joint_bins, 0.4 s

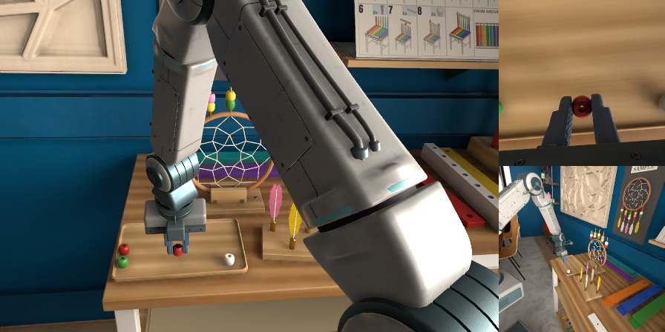R joints -4 45 -5 112 -14 11 41, 577 -25 46, 22 -11 -97, -44 -90 0, 20. Torso joints 525. Base. Camera -22 242 590, 71 -52 -48, -56 -82 5

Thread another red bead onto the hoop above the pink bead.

159 99 153 112 120 173 115 22 128 128 128 128
